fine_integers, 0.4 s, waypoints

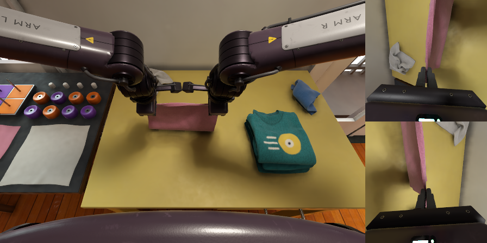R 507 -99 955, 43 1 -90, 90 0 43, 3. L 507 100 954, 43 -2 -90, -90 0 -43, 4. Base. Head 0 56. Camera 127 0 1416, 55 0 -83, 0 -100 0
50681,-9921,95516,19800,19769,4544,284,50701,9953,95414,-19755,19915,-4658,417,0,0,0,-4,9786

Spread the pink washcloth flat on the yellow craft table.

47681,-9919,92516,19778,19743,4555,0,47701,9954,92414,-19748,19868,-4665,0,96,-36,-3,-4,9783
